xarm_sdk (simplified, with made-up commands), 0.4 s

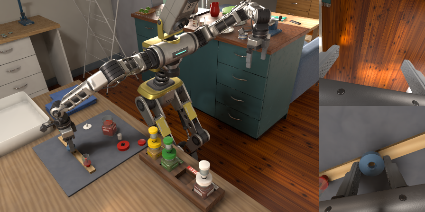R 63 -686 70, 0 -1 -100, -99 15 -1, 41. L 475 141 331, 0 0 -100, 0 100 0, 110. Base. Camera 1089 -933 894, -66 51 -56, 65 76 -8
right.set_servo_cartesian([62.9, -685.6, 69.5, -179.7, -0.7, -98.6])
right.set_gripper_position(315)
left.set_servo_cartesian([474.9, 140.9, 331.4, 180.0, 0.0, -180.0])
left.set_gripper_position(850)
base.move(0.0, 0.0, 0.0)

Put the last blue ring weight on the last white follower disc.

right.set_servo_cartesian([-22.6, -607.0, 69.5, -180.1, -0.2, -92.2])
right.set_gripper_position(253)
left.set_servo_cartesian([474.8, 140.9, 331.5, 180.0, 0.0, -180.0])
base.move(-0.2, 0.0, 0.0)
